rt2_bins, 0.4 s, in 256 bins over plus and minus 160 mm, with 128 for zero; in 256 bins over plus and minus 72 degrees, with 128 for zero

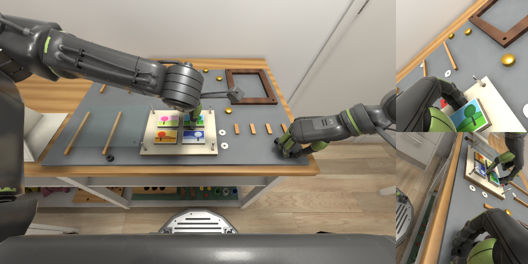R 296 -266 28, -1 0 -100, 27 96 -1, 12, tips 15 33 125, 24 59 126, 7 60 126, -10 41 66, -21 39 60. L 411 11 43, -1 1 -100, -100 1 1, 41, tips 15 -18 124, 23 -75 125, 6 -75 125, -10 -42 56, -22 -41 51. Base. Head 0 54. Camera 94 -2 409, 59 0 -81, 0 -100 0

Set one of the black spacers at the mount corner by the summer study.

0 128 128 128 128 128 128 255 129 137 126 127 128 127 127 126 127 128 128 126 128 128 126 129 128 136 128 128 127 131 127 138 130 129 122 129 128 122 129 128 129 132 128 129 131 128 128 128 128 128
